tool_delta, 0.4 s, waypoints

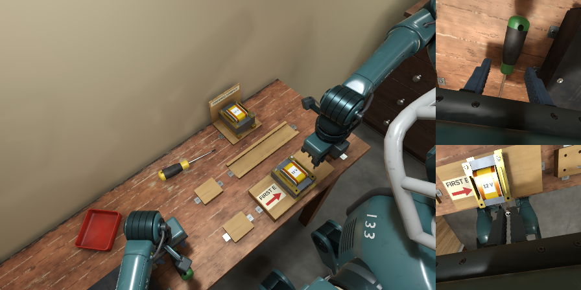R 198 629 351, 1 100 1, 79 -1 61, 8. L -184 729 157, 2 100 0, -79 1 -61, 54. Base. Camera 787, -8 84 54, 100 9 0

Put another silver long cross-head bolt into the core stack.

R493438513501500500492 L500500500500500500500 B500500500
